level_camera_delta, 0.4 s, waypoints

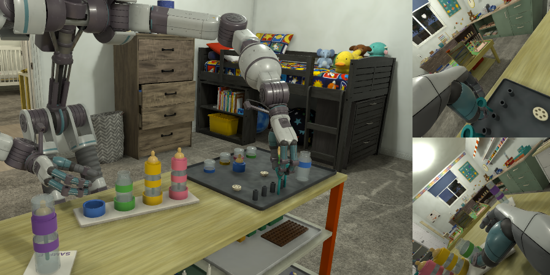R -319 411 983, 97 24 8, 8 1 -100, 73, tips 21 11 153, 30 104 154, 6 104 155. L 255 407 1134, 0 100 0, -33 0 94, 28, tips 21 -32 154, 30 -80 155, 6 -82 155. Base. Camera 509, 1 27 96, 100 -4 0

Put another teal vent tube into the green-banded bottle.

R500500500500501500501t500501500i500500500m500500500 L500494500500500500481t502475492i500514495m500507497 B499500500
